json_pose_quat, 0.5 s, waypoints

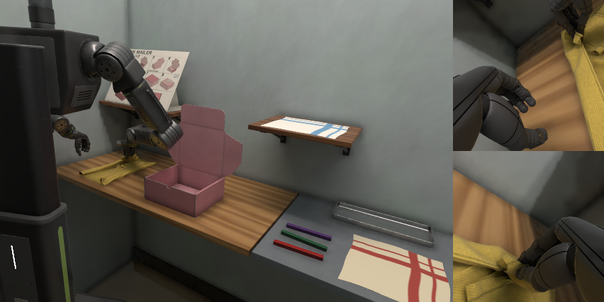R 501 -22 52, 18 16 -97, 72 65 24, 0, tips 13 33 104, 19 42 106, 3 40 105, -10 38 102, -23 40 92. L 380 128 94, 12 -1 -99, -99 10 -12, 30, tips 13 -18 104, 18 -61 105, 3 -61 105, -11 -61 102, -23 -62 92. Base. Camera -793 -672 528, 95 11 -29, 14 -99 7
{"right": {"position": [0.501, -0.022, 0.052], "rotation": [0.050, 0.405, 0.906, 0.112], "gripper": 0.000, "thumb": [0.013, 0.033, 0.104], "index": [0.019, 0.042, 0.106], "middle": [0.003, 0.040, 0.105], "ring": [-0.010, 0.038, 0.102], "little": [-0.023, 0.040, 0.092]}, "left": {"position": [0.380, 0.128, 0.094], "rotation": [0.042, -0.668, 0.742, -0.045], "gripper": 0.030, "thumb": [0.013, -0.018, 0.104], "index": [0.018, -0.061, 0.105], "middle": [0.003, -0.061, 0.105], "ring": [-0.011, -0.061, 0.102], "little": [-0.023, -0.062, 0.092]}, "base": [0.000, 0.000, 0.000]}

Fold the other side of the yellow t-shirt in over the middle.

{"right": {"position": [0.492, -0.046, 0.030], "rotation": [0.041, 0.436, 0.895, 0.089], "thumb": [0.020, 0.073, 0.077], "index": [0.014, 0.016, 0.091], "middle": [0.005, 0.028, 0.098], "little": [-0.023, 0.041, 0.092]}}
